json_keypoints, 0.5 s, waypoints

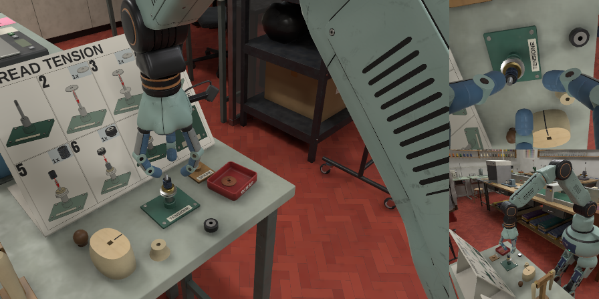R 551 13 115, 1 0 -100, -90 43 -1, 39, tips 0 -28 146, 24 14 146, -24 14 146. Base. Camera 35 195 527, 71 -40 -58, -50 -87 -1
{"arm": {"points": [549.4, 12.8, 235.4, 577.6, -0.3, 115.8, 524.4, 25.3, 115.0], "thumb": [0.0, -27.6, 146.0], "index": [24.0, 13.8, 146.5], "middle": [-23.7, 13.8, 146.2]}, "base": [0.0, 0.0, 0.000]}

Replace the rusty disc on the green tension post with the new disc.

{"arm": {"points": [479.0, -21.5, 190.4, 501.1, -28.7, 70.4, 457.8, -13.7, 70.3], "thumb": [0.0, -21.5, 144.6], "index": [15.3, 8.5, 143.6], "middle": [-15.0, 8.4, 143.3]}, "base": [-0.6, 0.1, 0.000]}
